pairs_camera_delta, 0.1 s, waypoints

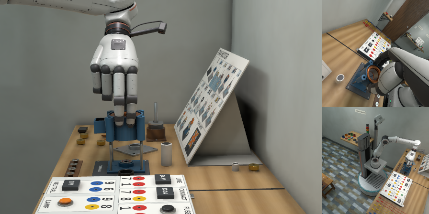R -85 18 1218, -2 98 18, 5 18 -98, 74, tips 22 18 177, 34 114 178, 9 114 178, -14 60 79, -31 59 72. Base. Camera 390, 0 -98 -19

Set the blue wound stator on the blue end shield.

position x=+0 y=-3 z=+0 rotation rx=+0.3 ry=+0.1 rz=-0.4 grip=-15 thumb thumb_x=+2 thumb_y=+39 thumb_z=-8 index index_x=-2 index_y=-21 index_z=-3 middle middle_x=+0 middle_y=-20 middle_z=-5 ring ring_x=+0 ring_y=+0 ring_z=+0 little little_x=+1 little_y=+0 little_z=+0 | base forward=+0 left=+0 turn_left=-0.1
